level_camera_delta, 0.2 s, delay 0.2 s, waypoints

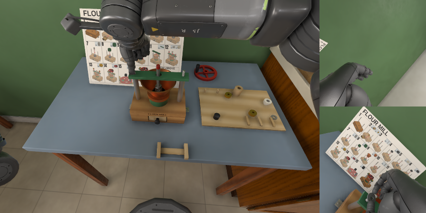R -82 291 379, 0 100 0, -7 0 100, 8, tips 18 29 107, 18 61 107, 6 44 67, -10 41 60, -22 41 54. L -422 170 203, 0 -100 0, 20 0 -98, 96, tips 15 11 123, 21 -104 125, 4 -105 125, -12 -105 122, -28 -103 103. Base. Head 4 45. Camera 1292, 0 79 62, 100 1 0

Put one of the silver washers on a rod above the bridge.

R502501502498500498497t500501499i501497498m500500500r500500500l500500500 L500500500500501500500t500499500i500500500m500499500l500500501 B500499500
